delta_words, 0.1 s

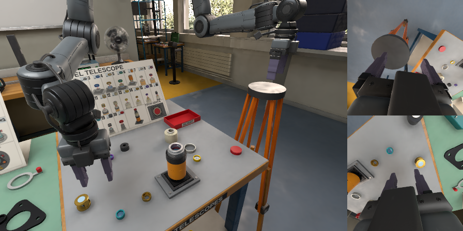R -205 337 309, 0 100 0, -96 0 -26, 49. L 383 194 663, 0 100 0, -68 0 -74, 94. Base. Camera 1272, -2 48 88, 100 4 0

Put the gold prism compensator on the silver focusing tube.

R left 33 down 19 near 10 ccw 8 L right 0
